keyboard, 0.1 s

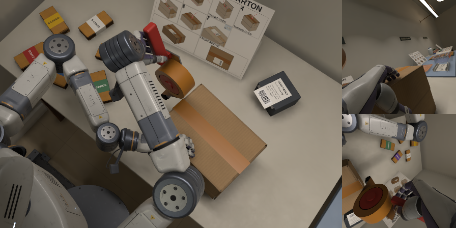R -27 895 471, 75 64 19, -61 55 57, 17, tips 13 37 124, 22 70 125, 5 69 125, -12 66 121, -28 67 109. L 24 1120 249, 66 70 -27, -75 63 -19, 86, tips 15 4 125, 21 -98 125, 3 -98 125, -13 -99 122, -27 -97 106. Base. Camera 1317, 0 94 33, 100 0 0

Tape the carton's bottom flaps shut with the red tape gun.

R> d19 r7 s12 k1 q3 l1 x15 thumb 1 0 0 ring 1 -1 -1 L> x1
